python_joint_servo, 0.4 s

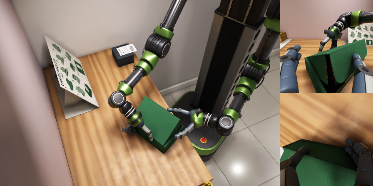R joints -4 38 42 60 -86 79, 665 -35 52, -1 34 -94, 12 -93 -34, 100, tips 0 -59 145, 12 58 147, -12 58 147. L joints 7 -5 91 86 -87 2, 553 70 142, 77 -63 -11, -63 -77 1, 126, tips 0 79 144, 12 -74 146, -12 -74 146. Torso joints 658. Base. Camera 1113 364 1158, -46 -41 -79, -66 75 -1
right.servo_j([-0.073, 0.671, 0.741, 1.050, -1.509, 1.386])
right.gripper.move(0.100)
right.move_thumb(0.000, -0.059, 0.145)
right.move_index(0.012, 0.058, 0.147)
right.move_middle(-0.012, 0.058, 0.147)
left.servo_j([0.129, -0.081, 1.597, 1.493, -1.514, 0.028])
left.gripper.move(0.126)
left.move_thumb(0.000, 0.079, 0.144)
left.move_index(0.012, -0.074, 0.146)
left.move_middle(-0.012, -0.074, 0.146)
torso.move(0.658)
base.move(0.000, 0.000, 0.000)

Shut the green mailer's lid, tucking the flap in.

right.servo_j([-0.073, 0.672, 0.739, 1.050, -1.512, 1.381])
right.gripper.move(0.101)
right.move_thumb(0.000, -0.060, 0.145)
right.move_index(0.012, 0.057, 0.146)
right.move_middle(-0.012, 0.057, 0.146)
left.servo_j([0.120, -0.086, 1.605, 1.419, -1.500, 0.087])
left.gripper.move(0.121)
left.move_thumb(0.000, 0.071, 0.147)
